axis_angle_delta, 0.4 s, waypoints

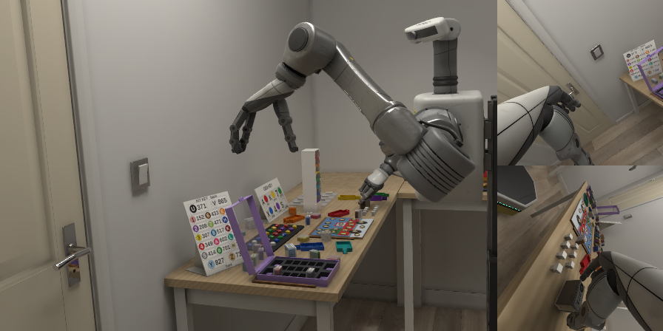R 417 -790 39, 55 -14 -82, 29 96 3, 44, tips 12 10 134, 16 92 135, 7 47 80, -11 43 71. L 394 513 456, 0 0 -100, -100 0 0, 104, tips 9 10 133, 25 -112 135, 7 -113 135, -11 -113 131. Base. Camera -14 1653 609, 36 -92 -16, -93 -36 -6

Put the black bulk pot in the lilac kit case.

right position: 0.0 0.0 0.0; gripper: 3.6; thumb: 0.1 0.5 0.0; index: 0.0 -0.6 0.0; middle: 0.0 0.0 0.0; ring: 0.0 0.0 0.0
left position: 0.0 0.0 0.0; rotation: -0.61 -0.80 0.02 0.1
base: 0.0 0.0 0.0
